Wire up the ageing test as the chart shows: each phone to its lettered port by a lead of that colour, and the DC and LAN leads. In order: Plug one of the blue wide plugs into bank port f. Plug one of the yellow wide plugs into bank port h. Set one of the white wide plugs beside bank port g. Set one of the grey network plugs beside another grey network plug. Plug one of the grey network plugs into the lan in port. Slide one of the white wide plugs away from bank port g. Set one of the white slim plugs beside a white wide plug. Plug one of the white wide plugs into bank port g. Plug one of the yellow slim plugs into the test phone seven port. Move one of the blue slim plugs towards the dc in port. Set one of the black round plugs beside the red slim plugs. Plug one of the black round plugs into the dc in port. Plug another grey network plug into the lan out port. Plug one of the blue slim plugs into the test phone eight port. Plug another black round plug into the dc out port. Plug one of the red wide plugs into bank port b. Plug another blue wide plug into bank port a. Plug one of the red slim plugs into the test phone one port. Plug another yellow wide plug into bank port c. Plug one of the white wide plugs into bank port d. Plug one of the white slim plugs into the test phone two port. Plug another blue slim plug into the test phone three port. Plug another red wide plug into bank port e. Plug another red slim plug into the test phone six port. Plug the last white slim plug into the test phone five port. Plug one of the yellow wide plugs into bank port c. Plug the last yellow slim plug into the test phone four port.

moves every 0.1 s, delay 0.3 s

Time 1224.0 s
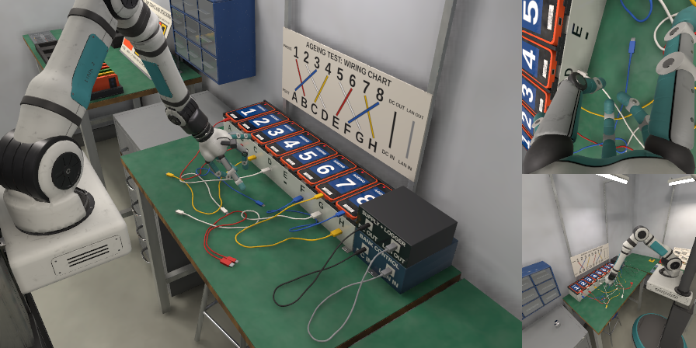C535 R483695537555583506417554517027t500478647i609465633m513517647r487518647l387463629e428555484

R479510488491532501500
R479512488490532499500
R479513489489530496500
R484511492490524496500
R489508494493516496500
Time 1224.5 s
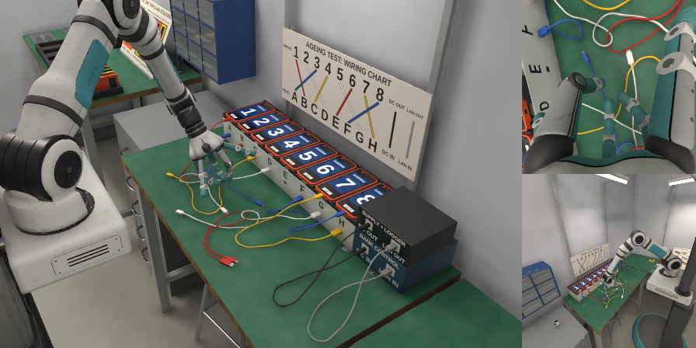C535 R473698531545585473433552553027t500478647i609465633m513517647r487518647l387463629e426562491

R494504496496508498500
hold
hold
hold
hold
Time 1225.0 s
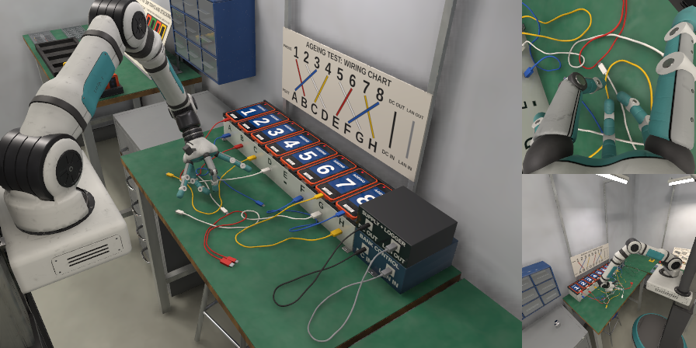C535 R465704527534577445460564565027t500478647i609465633m513517647r487518647l387463629e426576500

R501504497t500499500m501501500r499500500
R503509495r499501500
R504512493t500498500m501502500
R504511492500499500500
R505506490500498500500m501501500r499501500
R507502488501497500500t500499500m501501500r499501500
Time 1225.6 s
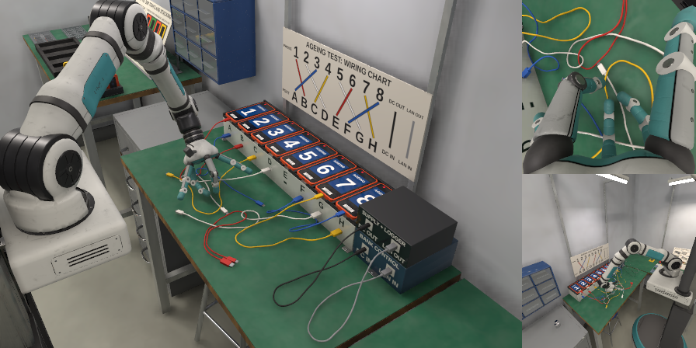C535 R466706526534577445459564565028t500478647i609465633m513518647r487518647l387463629e426577500

R509499486501497500500t500499500r499501500
R509499485500498499500t500499500m501501500r499501500
R508499485500498499500t500499500m501501500r499501500
R508499486500498500500
R508498487
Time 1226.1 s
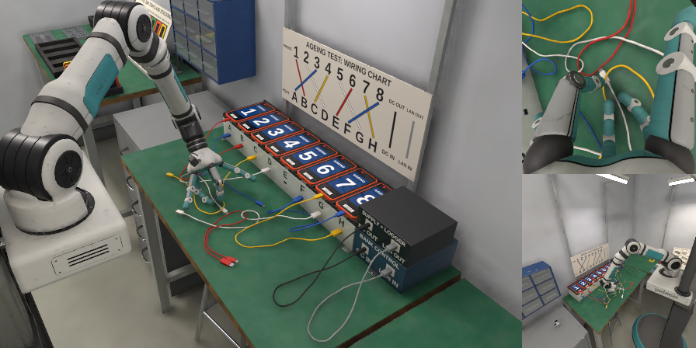C535 R469709521536577447457564564032t500476647i609465633m514520647r486519647l387463629e429577499

R508498487500499500500t500499500r500501500
R508499488
R507499489
R504498493
R501497497t500501500
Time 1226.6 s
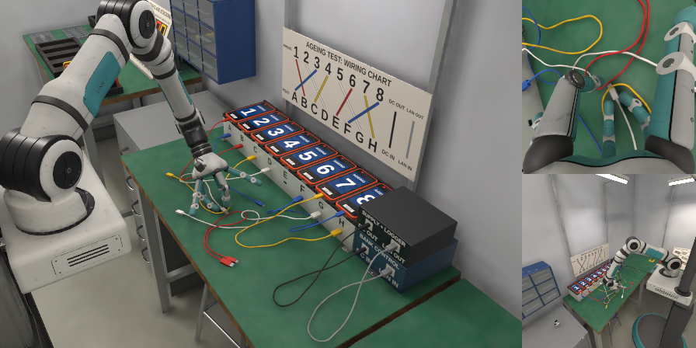C535 R474709514538577448455564562035t500475647i609465633m515520647r485520647l387463629e431574497

R496494504
R492492509m499499500r500499500
R491492510
R493493508
R496495504
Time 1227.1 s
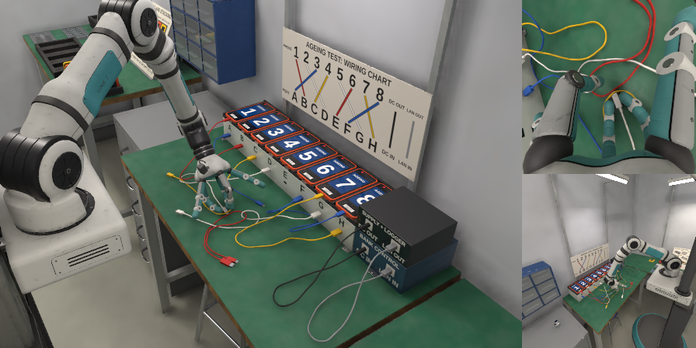C535 R476708512538577448455564562035t500475647i609465633m515520647r485521647l387463629e432573496

hold
hold
R500502501500504500500
R500506503500508500500
R500509502500508500500
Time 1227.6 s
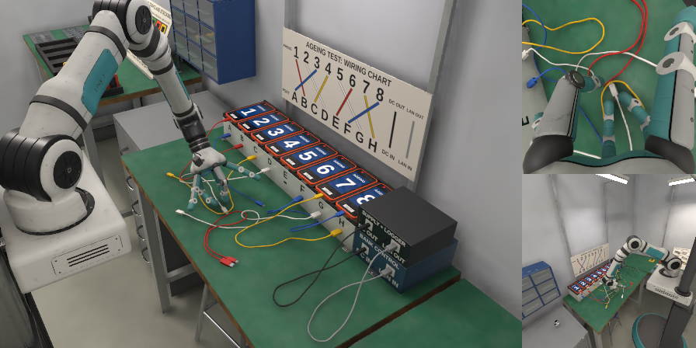C535 R473705516538577448455564562033t500475647i609465633m514520647r485520647l387463629e430572496

R500509501500506500500t500502500m499499500r501499500
R500506500t500502499r501499499
Rt500505498i502499498m497496498r503496498l503501503
R499501499t500502500i504498496m499498500r502498500l500500501
R499502499t500503501m498497501r502498501
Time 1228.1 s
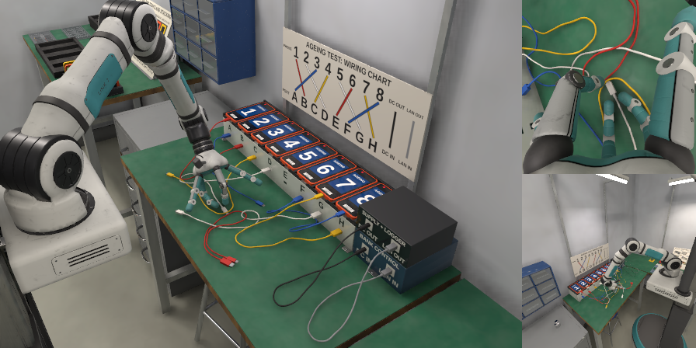C535 R473709517532576444462565566033t500476647i609465633m514519647r485520647l387463629e432577498

R499501500t500502501m498498501r502498501l499500499
R499501500t500504501m497498501r502498501
R499502500t500505500m497498500r503498501
R499502500t500503498i502500498m498499499r502499499l499500499
R499502500t500506497i499500501m496496498r504497498l501500501
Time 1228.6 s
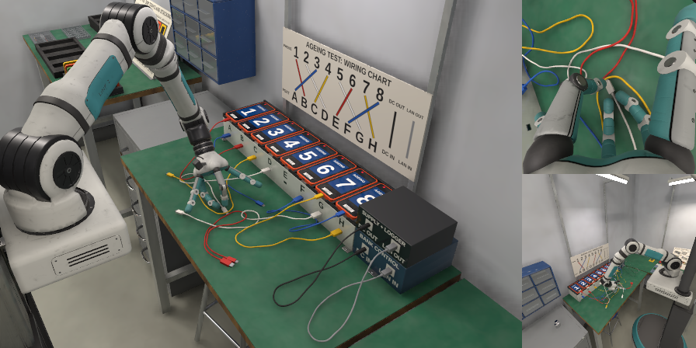C535 R472710518532576444462564567022t500480646i610464632m512514646r488515646l388464630e432578499

R499502500i496502504l504501504
R499502500t500505498i494502505m497497499r503498499l506502505
R499501500t500501500i494502505m499499500r501500500l507502505
R499501500t500502499i495502504m498499499r502500500l506502504
Rt500502499i496501503r502500500l506502504
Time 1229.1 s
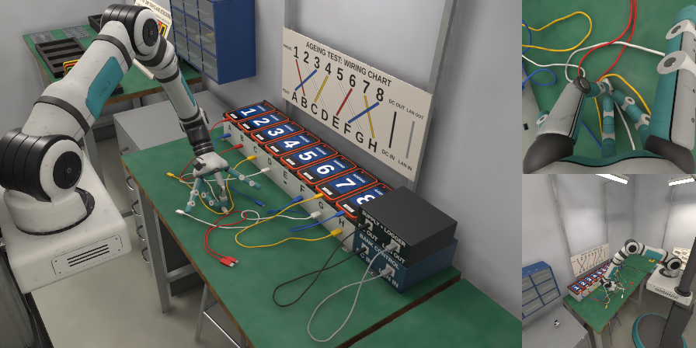C535 R472711519532576444462564567008t500488644i609465633m507509644r492509644l391465633e432579499

Ri497501502m497500499l506502504
Rt500499501m499502501r501502501l507502504
Rt500501500m498500500r502501500l506502503
Ri498501501l505502503
Ri497501502m497500499l505502502
